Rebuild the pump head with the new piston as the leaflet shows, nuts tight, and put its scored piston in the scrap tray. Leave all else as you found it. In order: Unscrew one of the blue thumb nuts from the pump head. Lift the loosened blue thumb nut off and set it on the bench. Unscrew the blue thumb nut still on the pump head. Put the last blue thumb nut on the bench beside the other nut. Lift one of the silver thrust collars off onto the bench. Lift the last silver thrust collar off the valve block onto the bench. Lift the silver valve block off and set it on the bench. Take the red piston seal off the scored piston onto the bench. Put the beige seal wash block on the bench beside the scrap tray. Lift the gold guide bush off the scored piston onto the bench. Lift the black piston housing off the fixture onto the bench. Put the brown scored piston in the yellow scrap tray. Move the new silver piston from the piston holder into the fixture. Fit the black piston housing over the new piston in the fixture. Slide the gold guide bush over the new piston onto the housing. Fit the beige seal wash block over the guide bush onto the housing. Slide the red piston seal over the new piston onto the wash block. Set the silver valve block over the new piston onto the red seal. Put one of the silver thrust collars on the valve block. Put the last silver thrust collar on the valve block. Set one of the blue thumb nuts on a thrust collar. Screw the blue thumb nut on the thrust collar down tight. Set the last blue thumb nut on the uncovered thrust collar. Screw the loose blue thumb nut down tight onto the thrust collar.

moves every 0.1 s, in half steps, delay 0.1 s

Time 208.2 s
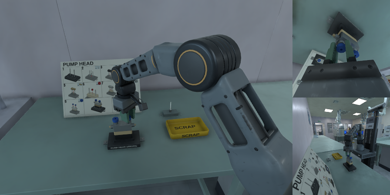C529 R480604392501600500457500410024e530524330

R498494500502392502500
R498494500500392502500
R498494500500392500500
R498494500502392500500
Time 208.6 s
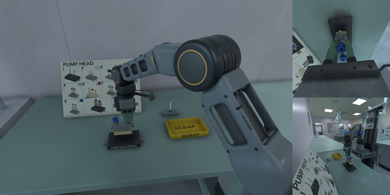C529 R480604392501600500536500407024e530524330

R498494500500392502500
R498494500500392500500
R498494500502392500500
R498494500502392502500
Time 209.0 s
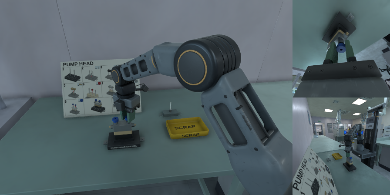C529 R480604392500600500592499461024e530524330

R498494498500392500500
R498494498502392500500
R500498498500398502500
R502502500500436500500
